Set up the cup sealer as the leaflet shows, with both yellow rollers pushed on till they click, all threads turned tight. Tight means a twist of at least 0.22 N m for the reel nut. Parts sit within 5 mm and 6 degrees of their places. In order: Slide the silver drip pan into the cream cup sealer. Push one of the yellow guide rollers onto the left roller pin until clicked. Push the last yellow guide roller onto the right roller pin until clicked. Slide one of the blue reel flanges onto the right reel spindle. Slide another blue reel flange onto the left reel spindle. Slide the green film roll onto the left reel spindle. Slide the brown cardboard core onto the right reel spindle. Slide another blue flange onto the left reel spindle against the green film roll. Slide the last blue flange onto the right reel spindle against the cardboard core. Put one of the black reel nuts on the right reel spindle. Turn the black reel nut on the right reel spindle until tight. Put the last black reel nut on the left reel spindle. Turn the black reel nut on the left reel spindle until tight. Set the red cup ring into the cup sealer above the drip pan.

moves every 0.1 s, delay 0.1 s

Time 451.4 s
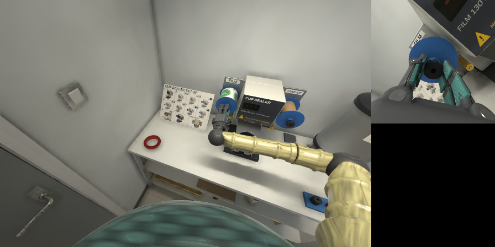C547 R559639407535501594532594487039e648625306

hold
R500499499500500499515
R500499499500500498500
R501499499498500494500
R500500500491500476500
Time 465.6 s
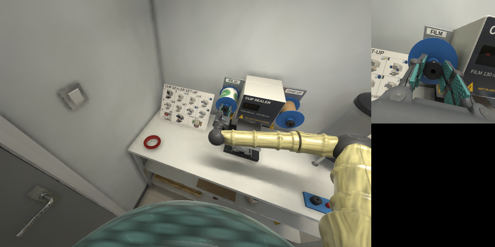C547 R560639408536500593592516464038e648609314

R499499500505499512500
R499499500505499512500
R499499500505499513500
R499499500506499513500
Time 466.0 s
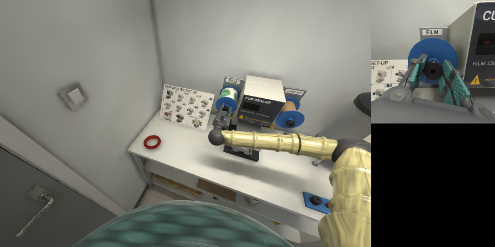C547 R559639408536500593587536466038e648612312

R499499500506500513500
R499499500505500513500
R499499500504499510500
R499499500503500506500
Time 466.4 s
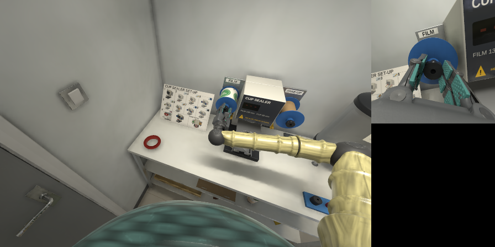C547 R559639408536500593578554470038e649615311

R499500500499500498500
hold
hold
hold
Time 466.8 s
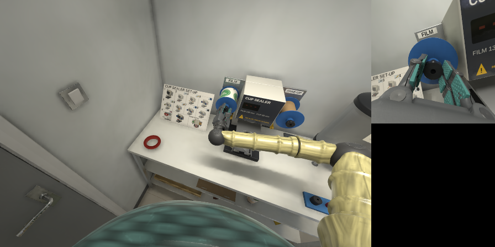C547 R559639408536500593578555470038e648615311

hold
R499500500502500504500
R499500500503500508500
R499499500503500507500
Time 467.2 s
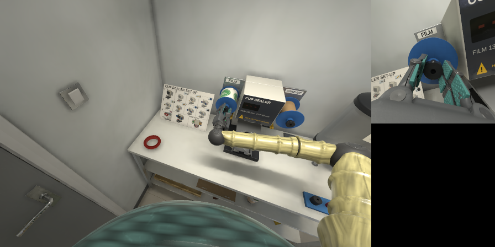C547 R559639408536500593575559471038e649616311

hold
hold
R499500500500500501518
hold
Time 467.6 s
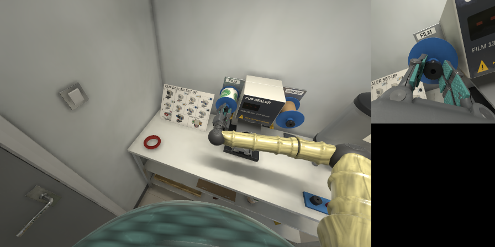C547 R559639408536500593574561471042e648616310

R500500499
R500500499
hold
hold
hold
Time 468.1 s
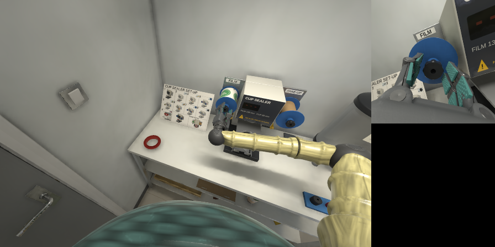C547 R559639408536501593573561471056e649616310

hold
R497499491
R492500483500499500500
R484503477497496498500
R476506476494491496500
